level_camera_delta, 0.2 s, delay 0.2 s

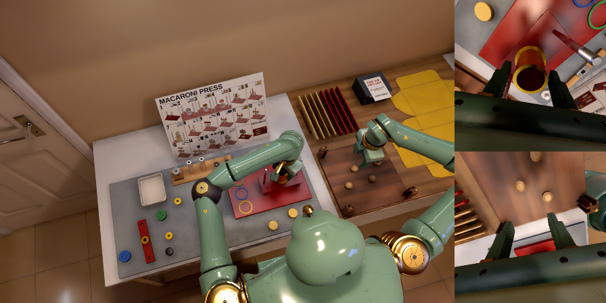R 414 1056 472, 0 100 0, 15 0 -99, 52. L 141 1080 437, 0 100 0, -71 0 70, 57. Base. Camera 1240, -5 90 43, 100 5 0

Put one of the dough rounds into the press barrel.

R461514473500484500500 L495454498500501500496 B500500500
